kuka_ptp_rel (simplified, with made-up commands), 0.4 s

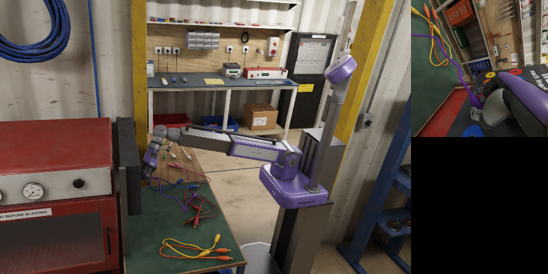R joints 6 102 246 42 -78 -107, 851 42 292, 53 2 -85, -1 100 2, 19, tips 16 31 121, 27 65 123, 7 65 122, -8 29 64, -17 31 56. Torso joints 703. Base. Camera 973 1306 1157, -28 -85 -45, -96 28 8

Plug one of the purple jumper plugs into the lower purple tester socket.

PTP_REL {A1 -0.26, A2 2.79, A3 -66.4, A4 -6.68, A5 7.85, A6 14.98}
GRIP(33.4)
SET_thumb({thumb_x -1.3, thumb_y -7.6, thumb_z 1.1})
SET_index({index_x -1.7, index_y 6.3, index_z 0.4})
SET_middle({middle_x -0.2, middle_y 8.4, middle_z 0.3})
SET_ring({ring_x 0.6, ring_y 1.1, ring_z 6.6})
SET_little({little_x -0.7, little_y -0.3, little_z 7.1})
